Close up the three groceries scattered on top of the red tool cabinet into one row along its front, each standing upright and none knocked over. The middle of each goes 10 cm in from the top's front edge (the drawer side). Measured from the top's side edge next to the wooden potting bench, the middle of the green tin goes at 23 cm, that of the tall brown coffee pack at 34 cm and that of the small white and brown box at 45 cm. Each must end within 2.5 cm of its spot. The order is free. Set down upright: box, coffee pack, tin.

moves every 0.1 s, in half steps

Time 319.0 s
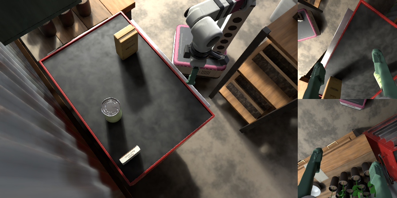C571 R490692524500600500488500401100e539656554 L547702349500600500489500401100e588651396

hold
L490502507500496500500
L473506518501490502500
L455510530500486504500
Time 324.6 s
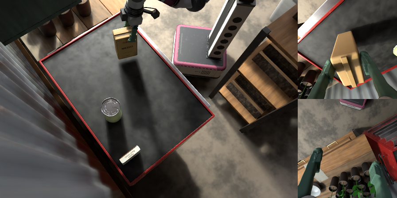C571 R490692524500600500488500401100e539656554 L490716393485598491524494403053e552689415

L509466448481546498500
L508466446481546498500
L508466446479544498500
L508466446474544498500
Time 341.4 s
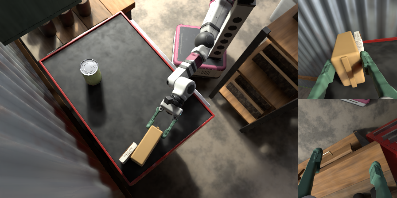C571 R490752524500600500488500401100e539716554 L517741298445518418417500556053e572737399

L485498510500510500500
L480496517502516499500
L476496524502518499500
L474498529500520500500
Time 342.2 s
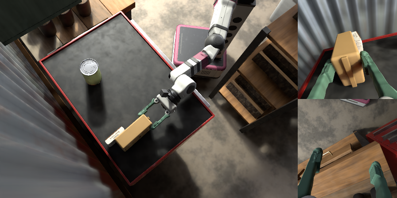C571 R490752524500600500488500401100e539716554 L506741309426519436435500576053e583735396

L481496537502516499500
L483498536502514499500
L485500532500514500500
L487500527500512500500
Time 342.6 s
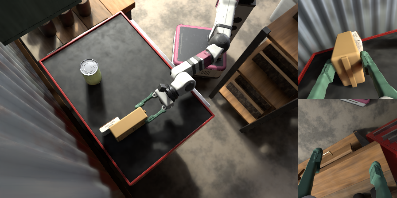C571 R490752524500600500488500401100e539716554 L502741316419519444443500582053e587732394

L490498523502508499500
L492498520502506499500
L495500516502506499500
L498500510
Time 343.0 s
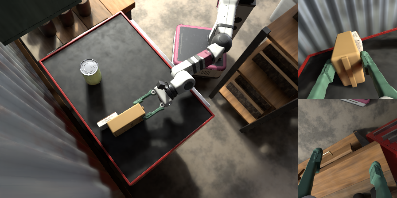C571 R490752524500600500488500401100e539716554 L501740319417520448447500585053e589731394

L499500507502502499500
L500500504
hold
hold
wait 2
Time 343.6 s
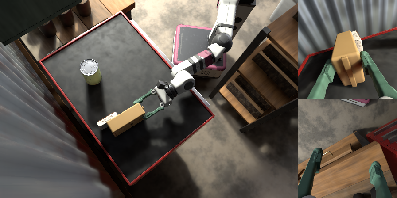C571 R490752524500600500488500401100e539716554 L501741319417520448447500585053e589731394

L500498504
hold
hold
hold
L500498504502498499500
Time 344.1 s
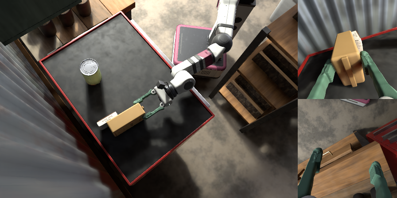C571 R490752524500600500488500401100e539716554 L501741320417520448447500585053e589731394

L503496505504492498500
L505496504504490495500
L505494504505484493500
L505490506505478493500
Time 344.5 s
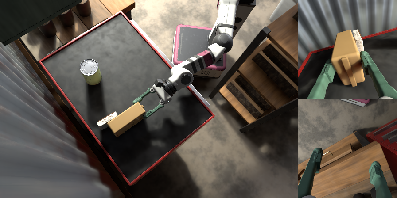C571 R490752524500600500488500401100e539716554 L501740320423525442440500580053e590731394

L506488512507474492500
L507486519509470491500
L511486526510468493500
L513484534510470493500
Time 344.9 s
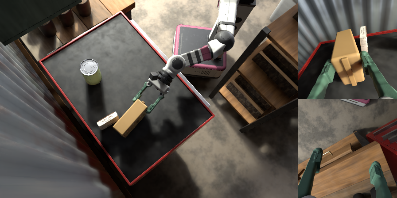C571 R490752524500600500489500401100e539716554 L503737324440534427423500563053e590725394

L515482546510470493500
L514484562511472494500
L507486575509478495500
L498490582507486496500
